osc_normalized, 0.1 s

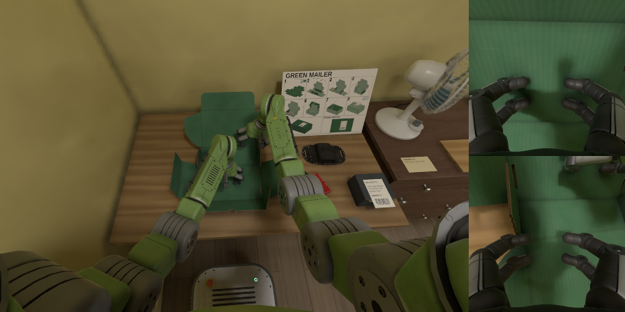R 633 -104 85, 13 24 -96, -1 97 24, 45, tips 18 -30 130, 18 30 131, -18 30 130, -18 -31 131. L 502 5 1, 1 -1 -100, 3 100 -1, 50, tips 18 31 131, 18 -34 131, -18 -32 131, -18 31 130. Base. Camera 99 -4 807, 55 -3 -84, -6 -100 0

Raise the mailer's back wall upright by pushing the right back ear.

[-0.057, 0.001, 0.021, 0.018, -0.004, 0.006, 0.28, 0.000, 0.000, 0.000, 0.000, 0.000, 0.000, 0.000, 0.000, 0.000, 0.000, 0.000, 0.000, 0.000, 0.000, 0.000, 0.000, 0.000, 0.000, 0.06, 0.000, 0.000, 0.000, 0.000, 0.000, 0.000, 0.000, 0.000, 0.000, 0.000, 0.000, 0.000, 0.000, 0.000, 0.000]
